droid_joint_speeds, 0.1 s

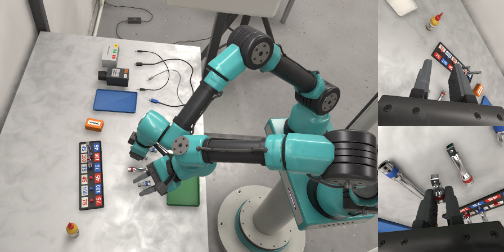R joints -19 53 90 -45 39 79, 739 -59 47, 25 -6 -97, 45 89 6, 16. L joints -14 35 92 85 -27 122, 739 138 199, 82 7 -57, 39 -81 45, 30. Camera 786 555 1092, -20 -56 -81, -98 15 13

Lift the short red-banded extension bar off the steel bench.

[0.08, 0.01, -0.62, 1.43, 0.39, -0.26, 1.00, 0.00, 0.00, 0.00, 0.00, 0.00, 0.00, 0.68]
